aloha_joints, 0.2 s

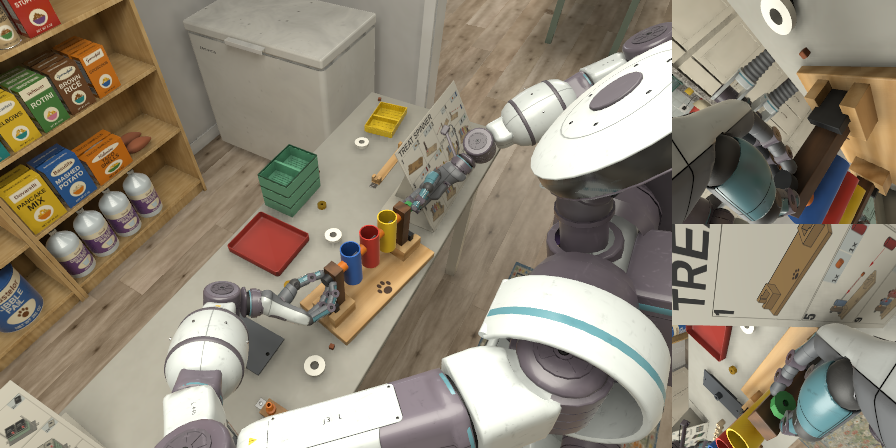R joints 68 94 -86 129 135 -19 76, 459 -258 985, 20 98 0, 34 -7 -94, 3, tips 8 42 153, 36 76 155, 9 54 89. L joints 102 49 -113 96 -22 78 -49, 528 76 982, -20 -98 0, 85 -18 49, 18, tips 22 -36 153, 34 -74 154, 9 -76 154. Torso joints 508. Base. Camera 138 541 1907, 38 -53 -76, -84 -53 -6
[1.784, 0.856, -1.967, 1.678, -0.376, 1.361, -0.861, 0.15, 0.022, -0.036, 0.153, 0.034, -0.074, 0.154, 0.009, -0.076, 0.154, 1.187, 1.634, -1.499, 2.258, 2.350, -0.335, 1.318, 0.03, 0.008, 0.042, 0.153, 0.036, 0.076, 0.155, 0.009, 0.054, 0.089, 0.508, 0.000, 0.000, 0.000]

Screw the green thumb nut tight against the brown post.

[1.784, 0.856, -1.967, 1.678, -0.377, 1.360, -0.861, 0.03, 0.023, -0.056, 0.147, 0.032, -0.064, 0.150, 0.009, -0.066, 0.150, 1.188, 1.635, -1.499, 2.257, 2.353, -0.337, 1.316, 0.00, 0.021, 0.048, 0.150, 0.028, 0.069, 0.152, 0.009, 0.054, 0.089, 0.508, 0.000, 0.000, 0.000]
